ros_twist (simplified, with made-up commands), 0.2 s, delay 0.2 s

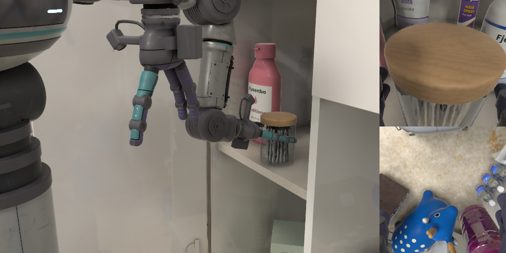R 275 15 214, 0 0 -100, 0 100 0, 83, tips 0 -50 96, 8 49 97, -8 49 97. L 230 489 63, 48 83 -28, 87 -50 0, 83, tips 0 49 96, 8 -49 96, -8 -49 96. Camera 521 -357 338, -48 83 -28, 87 50 -2

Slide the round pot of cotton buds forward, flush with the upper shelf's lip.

right_twist: {linear: {x: 0.000, y: 0.000, z: 0.000}, angular: {x: 0.00, y: 0.00, z: 0.00}}
right_gripper: {position: 0.083}
right_thumb: {thumb_x: 0.000, thumb_y: 0.000, thumb_z: 0.000}
right_index: {index_x: 0.000, index_y: 0.000, index_z: 0.000}
right_middle: {middle_x: 0.000, middle_y: 0.000, middle_z: 0.000}
left_twist: {linear: {x: -0.075, y: -0.133, z: 0.066}, angular: {x: 0.00, y: 0.00, z: 0.00}}
left_gripper: {position: 0.083}
left_thumb: {thumb_x: 0.000, thumb_y: 0.000, thumb_z: 0.000}
left_index: {index_x: 0.000, index_y: 0.000, index_z: 0.000}
left_middle: {middle_x: 0.000, middle_y: 0.000, middle_z: 0.000}
